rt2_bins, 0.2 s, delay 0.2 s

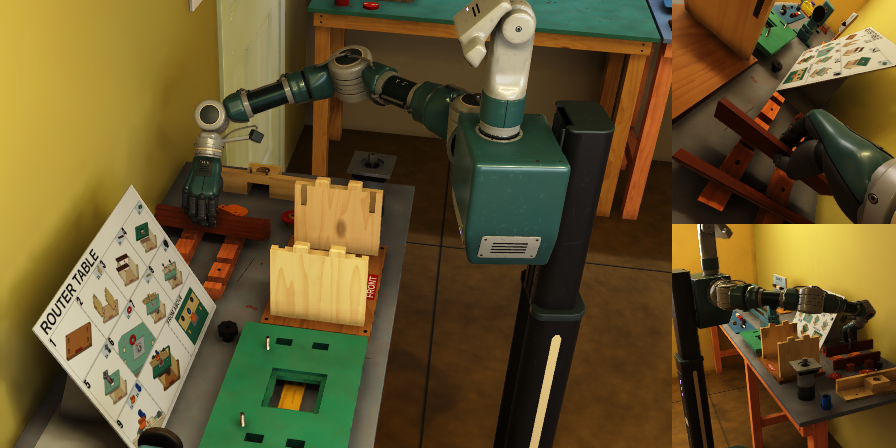R 589 -292 85, 0 -1 -100, 13 99 -1, 7, tips 16 36 124, 20 58 126, 5 58 125, -13 57 121, -28 55 110. Base. Camera 387 1389 1172, -4 -84 -55, -100 2 3

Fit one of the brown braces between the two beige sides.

0 114 137 159 129 129 179 255 128 128 128 128 128 128 128 128 128 128 128 128 128 128 128 128 128 128
